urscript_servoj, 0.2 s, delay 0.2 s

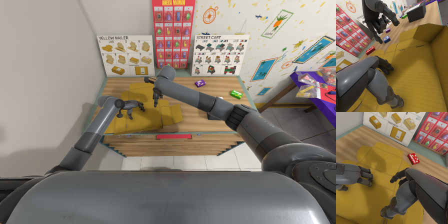R joints 49 21 -59 88 48 -76 70, 546 78 120, -42 24 -88, 91 8 -41, 51, tips 17 1 124, 28 93 125, 6 44 75, -13 40 67. L joints 3 31 -15 102 54 -64 -26, 511 209 27, -7 -10 -99, -71 70 -2, 78, tips 16 3 123, 28 -93 125, 6 -90 123, -17 -94 121. Torso joints 776. Base. Head 0 58. Camera 116 0 676, 53 0 -85, 0 -100 0
servoj([0.8631, 0.3747, -1.0219, 1.5431, 0.8306, -1.3283, 1.2147]) # right
rq_move(119) # right
set_thumb([0.017, 0.001, 0.124]) # right
set_index([0.028, 0.093, 0.125]) # right
set_middle([0.006, 0.044, 0.075]) # right
set_ring([-0.013, 0.040, 0.067]) # right
servoj([0.0607, 0.5463, -0.2691, 1.7817, 0.9341, -1.1116, -0.4536]) # left
rq_move(49) # left
set_thumb([0.016, 0.003, 0.123]) # left
set_index([0.028, -0.093, 0.125]) # left
set_middle([0.006, -0.090, 0.123]) # left
set_ring([-0.017, -0.094, 0.121]) # left
set_torso([0.776])
set_base([0.000, 0.000, 0.0000])
set_head([0.0013, 1.0125])

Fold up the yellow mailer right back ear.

servoj([0.8472, 0.5051, -1.0685, 1.6750, 0.9006, -1.1268, 0.7428]) # right
rq_move(116) # right
set_thumb([0.017, 0.000, 0.124]) # right
set_middle([0.006, 0.044, 0.076]) # right
servoj([0.0721, 0.5406, -0.2812, 1.7455, 0.9424, -1.1183, -0.4583]) # left
rq_move(52) # left
set_thumb([0.017, 0.000, 0.123]) # left
set_middle([0.006, -0.094, 0.124]) # left
set_ring([-0.017, -0.095, 0.121]) # left
set_base([0.000, 0.000, -0.0004])
